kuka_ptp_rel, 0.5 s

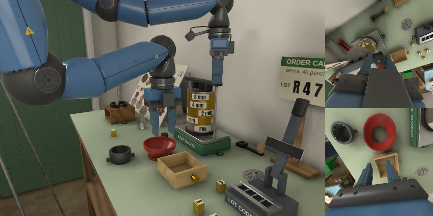R joints -20 4 99 0 -103 116, 438 -85 122, 0 -1 -100, 100 -10 0, 38. L joints -27 52 44 0 -96 -10, 640 -72 251, 0 0 -100, -60 -80 0, 38. Torso joints 825. Base. Camera 147 -641 361, 45 85 -27, 88 -47 -2

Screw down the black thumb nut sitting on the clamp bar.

L: PTP_REL {A1 -0.04, A2 0.15, A3 -0.24, A4 0.02, A5 -0.10, A6 60.30}
